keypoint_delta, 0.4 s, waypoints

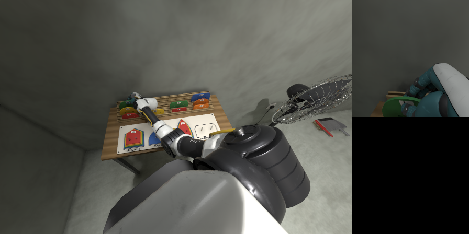R -334 613 557, -82 57 -3, -13 -14 98, 0, tips 16 39 123, 20 53 125, 4 52 124, -12 51 122, -28 51 109. Base. Head -37 55. Camera 727, 0 82 57, 100 0 0

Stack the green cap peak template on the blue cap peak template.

R519427530504499477503505477t505537478i499476487m501489494r500495498l501499500 B500500501 E502499
